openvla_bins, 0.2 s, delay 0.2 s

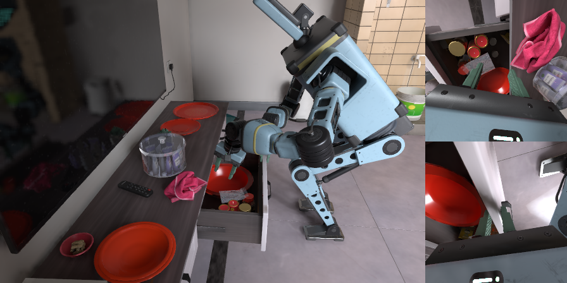R 267 94 1520, -12 98 18, 98 15 -12, 22. L 45 124 1200, -23 80 56, -85 -44 28, 56. Base. Camera 1182, -3 -89 -46

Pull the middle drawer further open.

136 128 127 128 128 128 0 141 132 125 130 127 129 129 128 128 128
